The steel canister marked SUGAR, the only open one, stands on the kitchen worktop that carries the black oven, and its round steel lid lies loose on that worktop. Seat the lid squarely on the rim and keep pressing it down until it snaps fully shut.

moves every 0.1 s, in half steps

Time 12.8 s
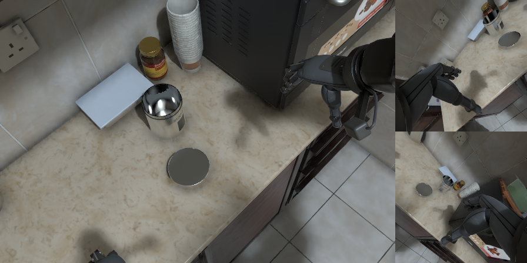C560 R536634332500600499431501572081t513490603i518589604m503589605r489590602e607547278 L465649270500600501569501428081t513510603i518411604m503411605r489410602e498550198

hold
Rt500499500i500502500
Rt500493497i500508496m500505498r500502499
Rt499486493i500515491m500512493r500508496
Rt500483489i500518487m500516489r500515490
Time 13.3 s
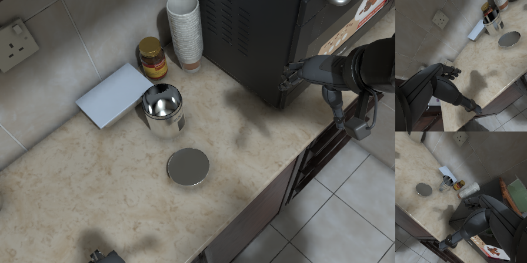C560 R536634332500600499431501572081t512480599i518597601m503597601r489595600e607547278 L465649270500600501569501428081t513510603i518411604m503411605r489410602e498550198

Rt498486489i500515489m500515489r500516489
Rt500492492i500511490m500511492
Rt501496495i500505495r500508494
hold
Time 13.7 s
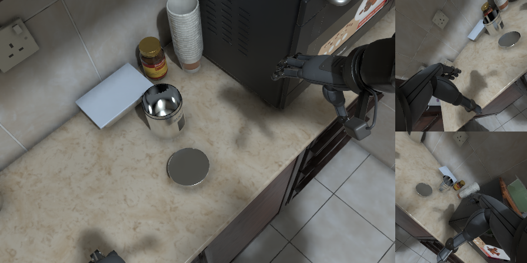C560 R536634332500600499431501572081t512469589i518611589m503610592r489610589e607547278 L465649270500600501569501428081t513510603i518411604m503411605r489410602e498550198

Rt501500500i500497502m500499501r500500499
R487508501500498500500t500504504i500494504m500494504r500494504
R467520501500494500500i500495504r500495504
R446536504500490500500t500504504i500496504m500495503r500496503
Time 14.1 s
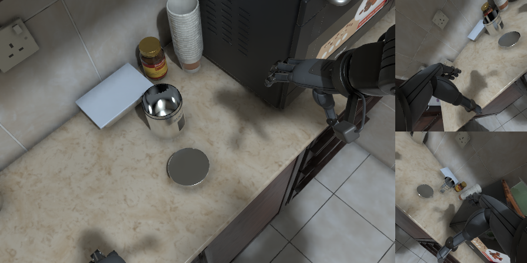C560 R531637332500600499429501570081t513472592i518605593m503605595r489606592e604548280 L465650270500600501569501428081t513510603i518411604m503411605r489410602e498550198

R429546507500486500500
R421552505500484500500m500499501r500499501
R416554505502484501500t500501500i500497501m500499501
R418554506502484501500t500510505i500492504m500496502
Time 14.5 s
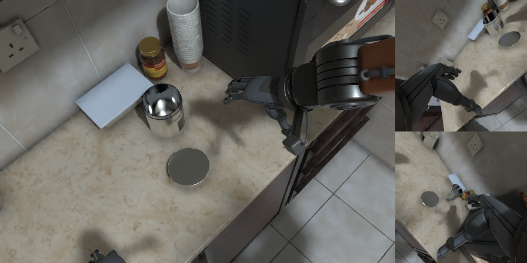C560 R514649334500600499421501561081t513475594i518602596m503604596r489604593e588553289 L465650270500600501569501428081t513510603i518411604m503411605r489410602e498550198

R419556507502484501500t500501500i500500499m500501500
R422558506502484501500
R422562506502484501500i500504498m500502499
R425566506500484500500
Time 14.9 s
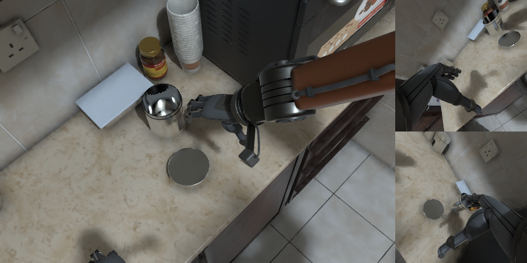C560 R497662335500600500414500551081t513476595i518603595m503604596r489604593e572563297 L465650270500600501569501428081t513510603i518411604m503411605r489410602e498550198

R431570505500484500500t500499500
R439572506502486501500
R446574504502488501500
R459566503502490501500
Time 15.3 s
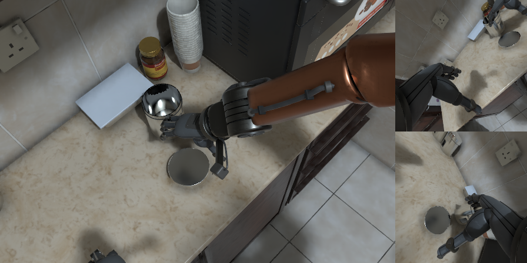C560 R484678336500600499409500543081t513475595i518603595m503604596r489604593e560578304 L465650270500600501569501428081t513510603i518411604m503411605r489410602e498550198

R472554502
R483536503
R490518500 L501498498
R497508500
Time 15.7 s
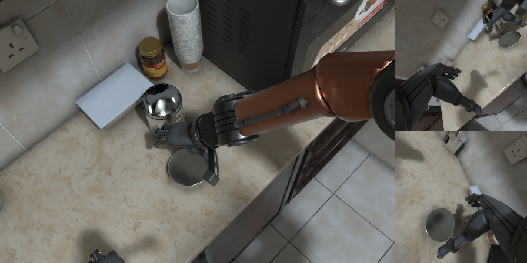C560 R481685336500600500409500541081t513475595i518603595m503604596r489604593e553585304 L465649270500600501569501428081t513510603i518411604m503411605r489410602e498550198

R498504499
R500502500
hold
hold
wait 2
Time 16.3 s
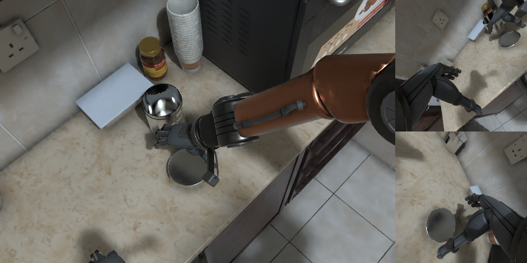C560 R481686336500600500409500541081t513475595i518603595m503604596r489604593e552585304 L465649270500600501569501428081t513510603i518411604m503411605r489410602e498550198

R499526502495504504500
R498552506490506508500
R498570506488508511500
R500574507488508511500
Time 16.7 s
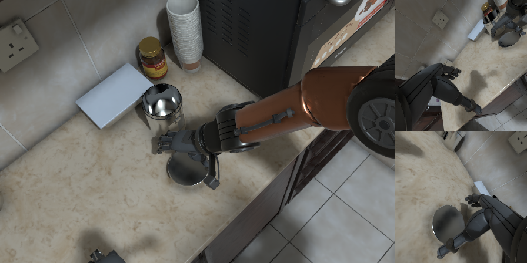C560 R480697337494600493411498546081t513475595i518603595m503604596r489604593e550592306 L465649270500600501569501428081t513510603i518411604m503411605r489410602e498550198

R499564504490506508500e484552508
R500548503494504505500e485542504
R500526500498502503500
R501508498499502502500
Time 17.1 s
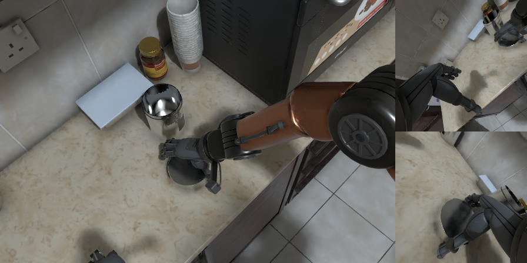C560 R480706337490599489413497549081t513475595i518603595m503604596r489604593e547601307 L465650270500600501569501428081t513510603i518411604m503411605r489410602e498550198

hold
hold
Rt500503502i500494504m500494504r500494504
Rt500512507i500488508m500488508r500488508
Ri500488508m500488508r500488508
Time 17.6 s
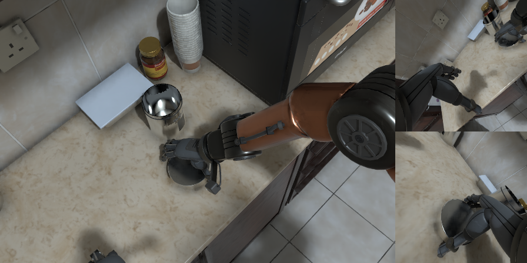C560 R480706337490599488413497549081t513479597i518599599m503599600r489599597e547601307 L465649270500600501569501428081t513510603i518411604m503411605r489410602e498550198

Rt500509505i500490505m500489505r500489505
Rt500497499i500496502m500494503r500494502
Rt500496497i500494503m500500499r500495501
Rt500503500i500494502m500501499
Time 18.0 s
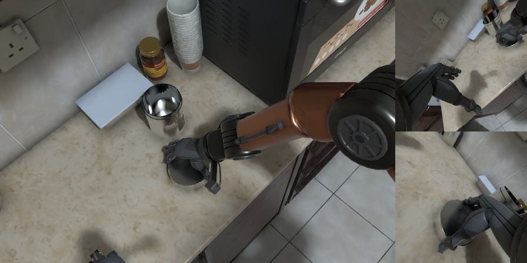C560 R480706337490599489413497549081t513480599i518592603m503590605r490589602e547601307 L465649270500600501569501428081t513510603i518411604m503411605r489410602e498550198

Ri500496501m500500499
Rt500503501i500495502m500498501r500498500
Ri500494502r500498500
Rt500502501i499492503m500498501
Rt500503501r500499500
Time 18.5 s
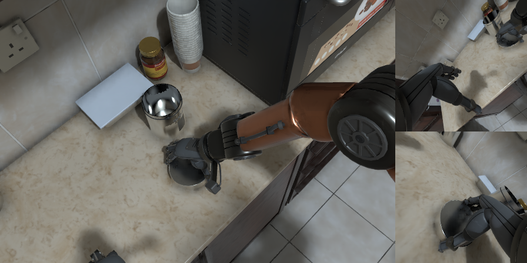C560 R480706337490599489413497549081t513481599i518590604m503590605r489586602e547601307 L465649270500600501569501428081t513510603i518411604m503411605r489410602e498550198

Ri499494502
Rt499503501
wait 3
Ri500494502
hold
hold
Rt500502501i500497501
R503500500t500501500i499500500m500501500
R506500499t500497499i500502499m500502499r500502500
R508500499t500496498i500505498m500505498r500504500
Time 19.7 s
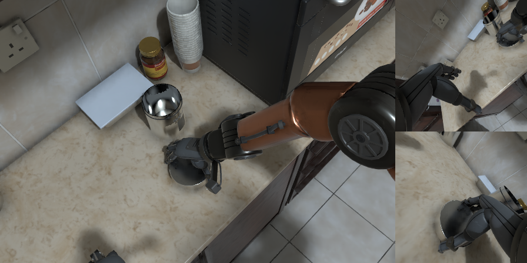C560 R480705337490599489413497549081t513480598i518592603m503590605r489586602e547601307 L465649270500600501569501428081t513510603i518411604m503411605r489410602e498550198

R506498499t500495497i500505497m500505497r500505499
Rt500498498
R500498500t500502501
Rt500506504i500504498r500501500
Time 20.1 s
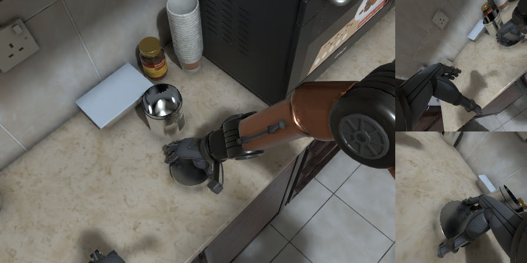C560 R481705337490599489413497549081t513477596i518594602m503595602r489591601e547600307 L465649270500600501569501428081t513510603i518411604m503411605r489410602e498550198

Rt500505503i500503498
Rt500505504i500494503m500496503r500497501
Rt500510505
Rt500505503m500495503
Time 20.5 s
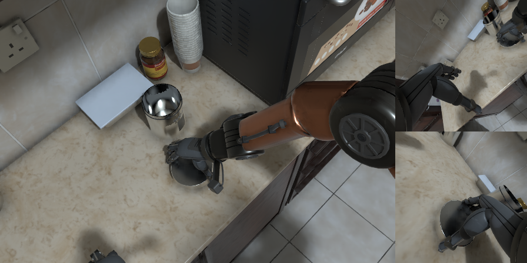C560 R481705337490599489413497549081t513482600i518591603m503593604r489589602e547600307 L465649270500600501569501428081t513510603i518411604m503411605r489410602e498550198

Ri500498501m500499500r500497500
Rt500510503i499494502m500499499r500497500
Rt500516505i499491503m500498500
Rt500518504i499489503m500497500r500497501
Rt500516504
Rt500515504
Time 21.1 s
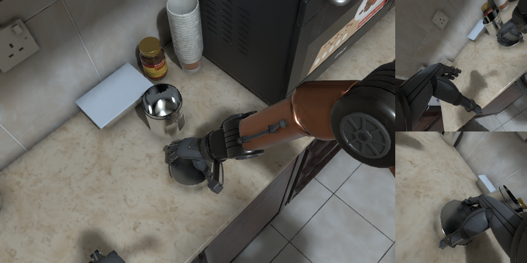C560 R481705337490599488413497549081t513487602i518591603m503591604r489588602e547600307 L465649270500600501569501428081t513510603i518411604m503411605r489410602e498550198

Rm500496501r501496501
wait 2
R500482500500504500500
R500462500500508500500
R498436499502514501500
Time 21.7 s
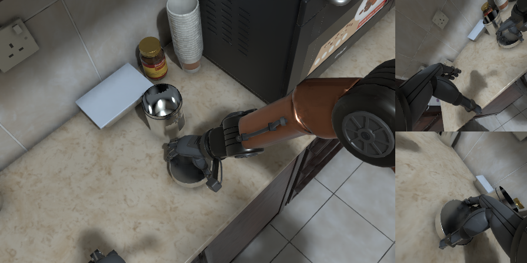C560 R481701337490599489414497551081t513486602i518591603m503591604r489587602e547597306 L465650270500600501569501428081t513510603i518411604m503411605r489410602e498550198

R498416503500518500500t499513503i500490503r501497501
R494400508499522502500
R493396517500524500500
R485402531500524500500
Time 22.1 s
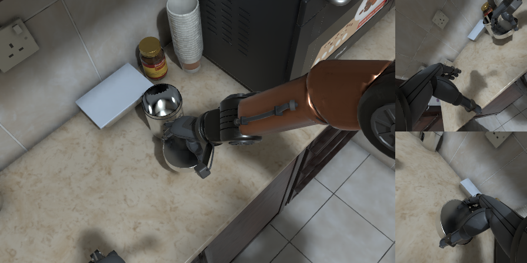C560 R480682339488599490423497564081t513487602i518591603m503591604r490588602e550582300 L465649270500600501569501428081t513510603i518411604m503411605r489410602e498550198

R478410548500522500500
R472434568500522500500
R461456583500524500500t498509502i499491503m500497500r500499500
R456480587500522500500t498506502i499492503m500498501
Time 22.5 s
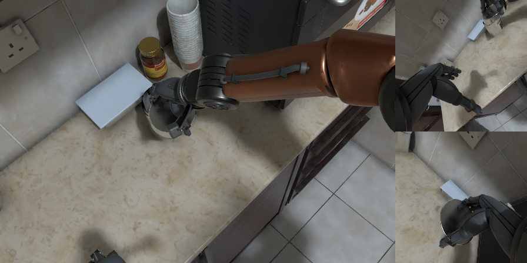C560 R473667353487599492435497576081t513487602i518592603m503592604r489588602e554584304 L465649270500600501569501428081t513510603i518411604m503411605r489410602e498550198

R457490585500518500500t498505501i499493502m500499500
R468500570502512501500t499504501
R479504551t500509502i500490503m500498500r501497501
R488506528t501512503i499488504m500496501r501496501
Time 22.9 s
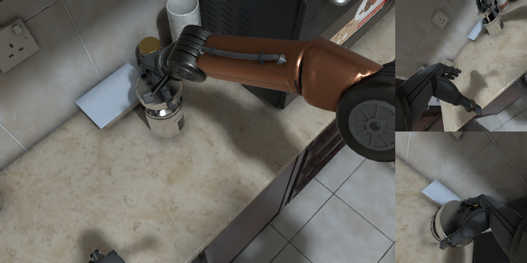C560 R466667368486599493443497582081t512486602i518591603m503591604r489588602e548601308 L465649270500600501569501428081t513510603i518411604m503411605r489410602e498550198

R495506511
R498504503i499490503
R499502502t499512503i499490503
R500502500
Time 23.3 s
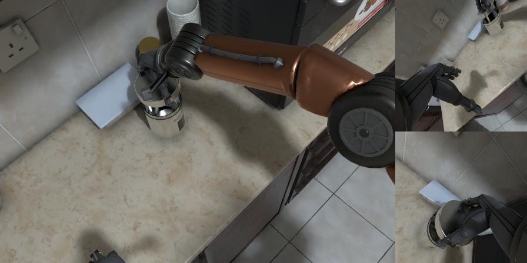C560 R465668370486599494443497582081t513486602i518591603m503590604r489587603e547605308 L465649270500600501569501428081t513510603i518411604m503411605r489410602e498550198

hold
hold
hold
hold
R502514497504500505500
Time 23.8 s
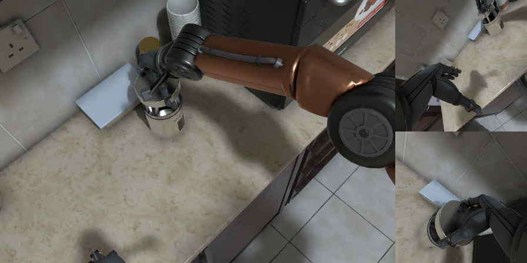C560 R465668370485599495443496582081t513486602i518591603m503590605r489587603e547605308 L465649270500600501569501428081t513510603i518411604m503411605r489410602e498550198

R503528492508500510500
R504530491509500511500
R506526492508500510500
R505524493
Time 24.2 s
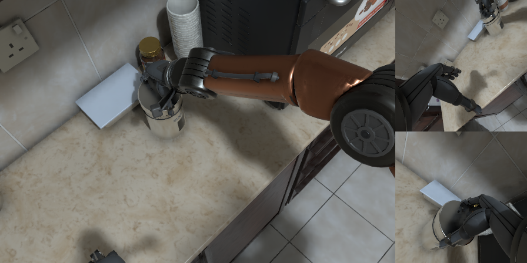C560 R466675368478598500443487581081t513486602i518591603m503590605r489587603e548601307 L465649270500600501569501428081t513510603i518411604m503411605r489410602e498550198

R502520497
R500514500
R498508503
R497502505
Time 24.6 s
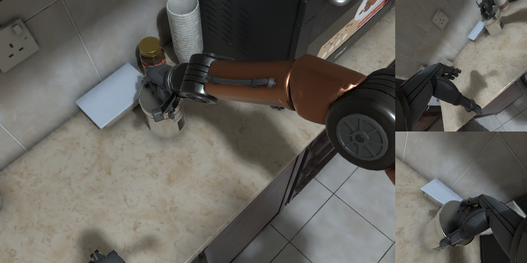C560 R466678368478598500443487582081t513486602i518591604m503590605r489587603e547602307 L465649270500600501569501428081t513510603i518411604m503411605r489410602e498550198

R494502508498500499500
R494504508493500495500
R498510506490500493500t499511503i499489503m501497500
R500510503492500494500
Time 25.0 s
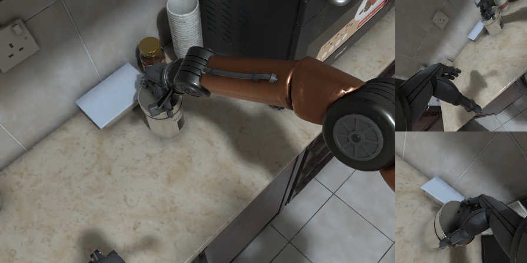C560 R465679370481598495443493582081t513486602i518590604m503590604r489587602e547608309 L465649270500600501569501428081t513510603i518411604m503411605r489410602e498550198

R503510500495500497500
R502506497
hold
hold
hold
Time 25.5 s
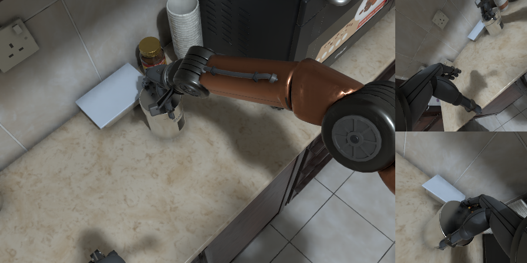C560 R465680369482598494443495582081t513485601i518590604m504590604r489587603e547610309 L465649270500600501569501428081t513510603i518411604m503411605r489410602e498550198

R500506500
R500512500
R501516498
R501522498
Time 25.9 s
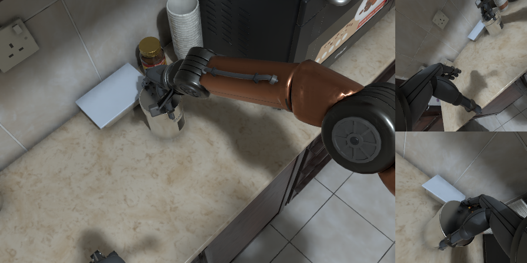C560 R465680370482598494443494582081t513484601i518590604m504589604r489587603e547611309 L465649270500600501569501428081t513510603i518411604m503411605r489410602e498550198

R501524498
R501526498
R501528498
Rt500517504i499492502m500499500r500499500
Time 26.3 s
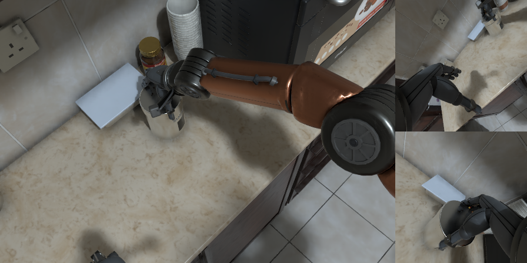C560 R465681370481598494443494582081t513485601i518591604m504590604r489587602e547612309 L465649269500600501569501428081t513510603i518411604m503411605r489410602e498550198

hold
hold
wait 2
R500510500
R500496500
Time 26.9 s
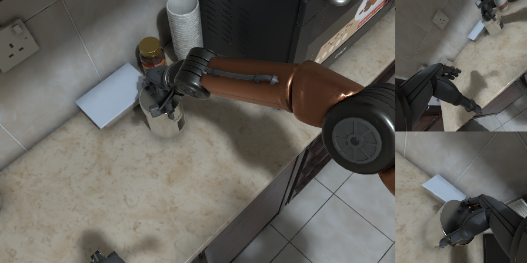C560 R465680369482598494443495582081t513487602i519592603m503591604r489588602e547611309 L465649270500600501569501428081t513510603i518411604m503411605r489410602e498550198

R499492502
R500490500t499510503i499492503m500498501r500498500
R501488498t499507502i499494502m500499500r501499500
R500490500t499506502i499495502
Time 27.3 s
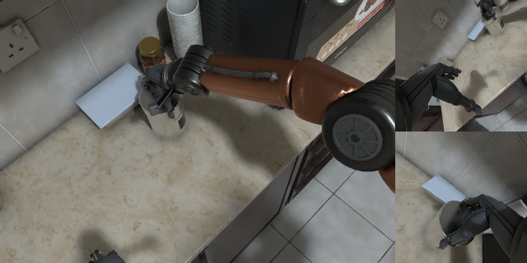C560 R465679369482598494443495582081t513486602i518591604m503591604r489588602e547610309 L465649270500600501569501428081t513510603i518411604m503411605r489410602e498550198

Rt500509503r501498500
Rt500513504i500496502m500498501r500497501
Rt500516504i500494502m500497501
Rm500496501
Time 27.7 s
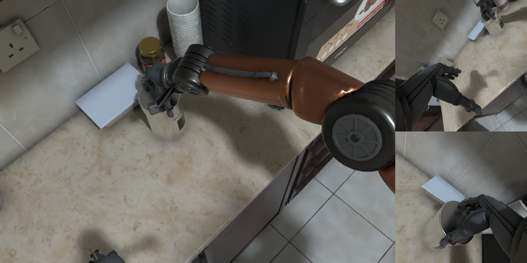C560 R465679370482598494443495582081t513487602i518591604m503592604r489589602e547610309 L465649270500600501569501428081t513510603i518411604m503411605r489410602e498550198

Rt500514503
Rt500512503i499492503m500495501
R501500498
R501508498
R501512498
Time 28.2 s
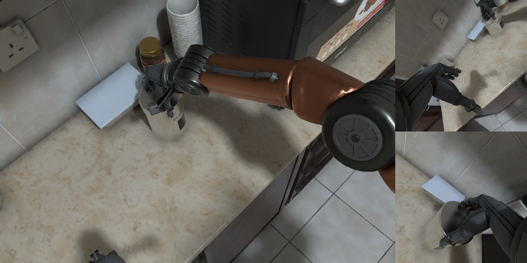C560 R465679370482598494443494582081t513487602i518590604m503591604r489588602e547610309 L465649270500600501569501428081t513510603i518411604m503411605r489410602e498550198

R501512498
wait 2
Rt500508502i500497501m500498500r501498500
Rt500501500i500499500m500499500r500499500
Rt500498499i500502499m500502499r500502500
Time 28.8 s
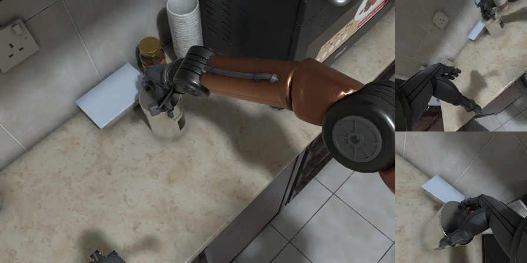C560 R465679370482598495443494582081t514486602i518590604m503591604r489588602e547610309 L465649270500600501569501428081t513510603i518411604m503411605r489410602e498550198

Rt500496498i500505498m500505498r500505499
Rt500493496i500511493m500510494r500511495
Rt500488492i499516489m500511493r500513492
Rt497491493i499511492r501510493
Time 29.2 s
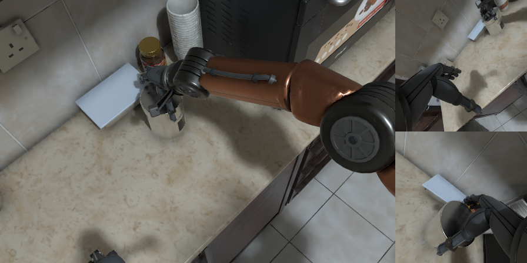C560 R465681369482598494443495582081t514475596i518602596m503602598r489600596e547611309 L465650270500600501569501428081t513510603i518411604m503411605r489410602e498550198

Rt498496496i500505496r501506495
Rt500501500
R500500500
R500492500r500501500
